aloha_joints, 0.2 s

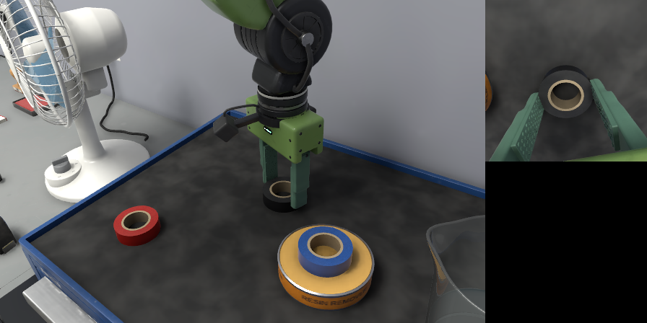R joints 6 35 105 0 40 -6, 824 -78 976, 0 0 -100, 0 100 0, 59. Torso joints 623. Camera 538 -466 1364, 41 72 -57, 84 -53 -7
[0.102, 0.615, 1.827, 0.003, 0.697, -0.101, 0.57, 0.623]

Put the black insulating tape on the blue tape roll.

[0.108, 0.595, 1.816, 0.003, 0.728, -0.107, 0.48, 0.623]
